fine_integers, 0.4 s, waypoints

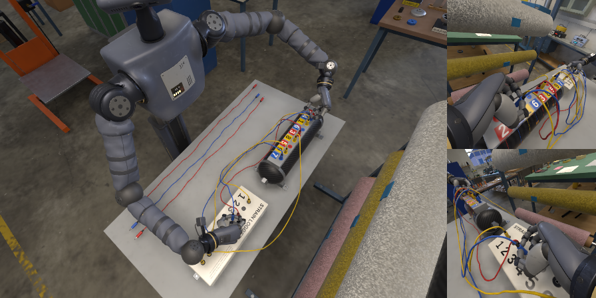R 494 -196 104, -38 67 -63, 87 50 0, 1, tips 19 34 106, 20 56 108, 6 45 62, -10 44 56, -22 42 51. L 508 324 198, -29 -72 -63, -93 38 -1, 1, tips 18 -35 106, 18 -56 108, 7 -45 63, -10 -43 56, -22 -42 51. Base. Camera 661 -359 978, -38 37 -85, 78 63 -8
49404,-19573,10441,-11645,-20049,-5492,89,1882,3445,10647,1963,5591,10773,647,4476,6213,-1035,4352,5551,-2220,4189,5060,50758,32414,19758,12963,-19383,6244,107,1818,-3456,10624,1848,-5648,10794,658,-4477,6271,-1011,-4291,5610,-2184,-4163,5125,0,0,0

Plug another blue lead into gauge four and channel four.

49402,-19577,10458,-11705,-20065,-5478,0,1880,4038,10406,2000,4933,10301,643,4481,6297,-1066,4296,5602,-2181,4188,5064,50756,32413,19774,13069,-19351,6175,0,1896,-4139,10331,1949,-4980,10476,660,-4486,6273,-1047,-4252,5582,-2146,-4159,5119,-5,0,5
